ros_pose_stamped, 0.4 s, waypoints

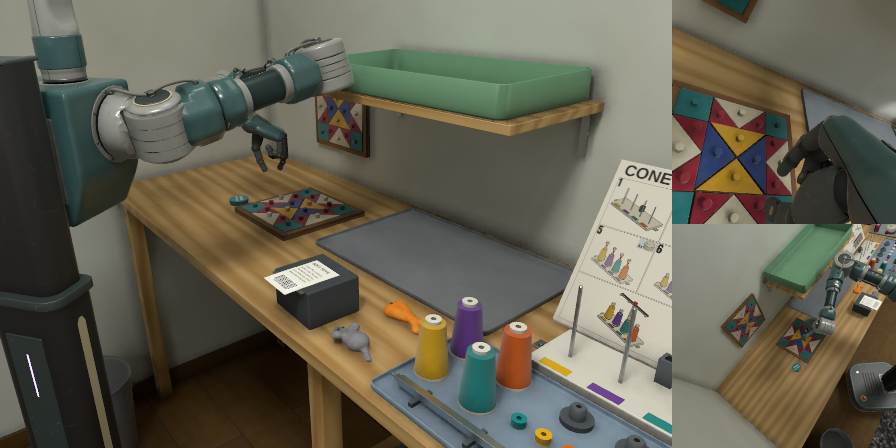R 523 -165 148, 1 0 -100, 48 -88 0, 12, tips 15 28 124, 15 66 125, 6 44 74, -10 40 66, -21 39 60. Base. Camera -732 -726 558, 88 28 -39, 29 -96 -3
pose: {position: {x: 0.5233, y: -0.1655, z: 0.1478}, orientation: {x: -0.969, y: -0.247, z: -0.004, w: 0.000}}
gripper: {position: 0.0120}
thumb: {thumb_x: 0.0146, thumb_y: 0.0278, thumb_z: 0.1243}
index: {index_x: 0.0153, index_y: 0.0658, index_z: 0.1253}
middle: {middle_x: 0.0062, middle_y: 0.0438, middle_z: 0.0742}
ring: {ring_x: -0.0101, ring_y: 0.0404, ring_z: 0.0658}
little: {little_x: -0.0215, little_y: 0.0388, little_z: 0.0598}
base: {forward: 0.0000, left: 0.0000, turn_left: 0.000}

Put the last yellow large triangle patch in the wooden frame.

pose: {position: {x: 0.4993, y: -0.1471, z: 0.1445}, orientation: {x: -0.930, y: -0.367, z: -0.006, w: 0.001}}
gripper: {position: 0.0117}
thumb: {thumb_x: 0.0148, thumb_y: 0.0283, thumb_z: 0.1243}
index: {index_x: 0.0149, index_y: 0.0647, index_z: 0.1252}
middle: {middle_x: 0.0061, middle_y: 0.0434, middle_z: 0.0737}
ring: {ring_x: -0.0102, ring_y: 0.0404, ring_z: 0.0656}
little: {little_x: -0.0207, little_y: 0.0389, little_z: 0.0591}
base: {forward: -0.0002, left: 0.0001, turn_left: 0.000}
